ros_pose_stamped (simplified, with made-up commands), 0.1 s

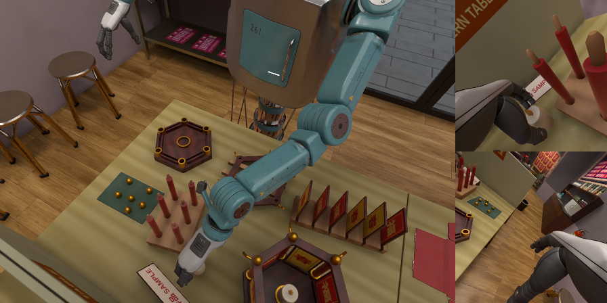R 400 -380 1035, 0 0 -100, 100 0 0, 96, tips 15 -12 123, 24 105 124, 6 106 125. L 687 236 855, 0 0 -100, -100 -4 0, 53, tips 15 -13 124, 23 -81 125, 6 -81 125. Base. Camera 762 377 1500, -47 -38 -80, -66 75 3
right_pose: {position: {x: 0.4002, y: -0.3796, z: 1.0353}, orientation: {x: -0.707, y: -0.707, z: 0.000, w: 0.000}}
right_gripper: {position: 0.0960}
right_thumb: {thumb_x: 0.0151, thumb_y: -0.0120, thumb_z: 0.1231}
right_index: {index_x: 0.0240, index_y: 0.1054, index_z: 0.1243}
right_middle: {middle_x: 0.0062, middle_y: 0.1063, middle_z: 0.1253}
left_pose: {position: {x: 0.6874, y: 0.2361, z: 0.8551}, orientation: {x: 0.722, y: -0.692, z: 0.000, w: 0.000}}
left_gripper: {position: 0.0530}
left_thumb: {thumb_x: 0.0152, thumb_y: -0.0129, thumb_z: 0.1241}
left_index: {index_x: 0.0234, index_y: -0.0810, index_z: 0.1251}
left_middle: {middle_x: 0.0059, middle_y: -0.0808, middle_z: 0.1248}
base: {forward: 0.0000, left: 0.0000, turn_left: 0.000}

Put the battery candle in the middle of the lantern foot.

right_pose: {position: {x: 0.4002, y: -0.3797, z: 1.0352}, orientation: {x: -0.707, y: -0.707, z: 0.000, w: 0.000}}
right_index: {index_x: 0.0241, index_y: 0.1055, index_z: 0.1243}
right_middle: {middle_x: 0.0061, middle_y: 0.1063, middle_z: 0.1253}
left_pose: {position: {x: 0.6879, y: 0.2358, z: 0.8553}, orientation: {x: 0.722, y: -0.692, z: 0.000, w: 0.000}}
left_gripper: {position: 0.0512}
left_thumb: {thumb_x: 0.0152, thumb_y: -0.0152, thumb_z: 0.1241}
left_index: {index_x: 0.0234, index_y: -0.0786, index_z: 0.1251}
left_middle: {middle_x: 0.0059, middle_y: -0.0789, middle_z: 0.1248}
